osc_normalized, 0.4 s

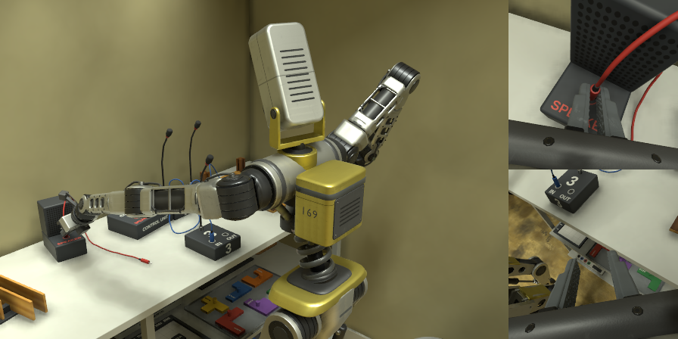R 211 -359 985, 55 56 -62, 72 -70 0, 35. L 760 285 884, 75 6 -66, 8 -100 1, 10. Base. Camera -726 1043 1688, 62 -70 -35, -75 -66 0

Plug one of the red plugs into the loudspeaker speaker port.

[0.000, 0.000, 0.000, 0.000, 0.000, 0.000, 0.36, 0.004, -0.005, 0.000, 0.011, -0.003, -0.002, 0.36, -0.002, 0.000, 0.001]
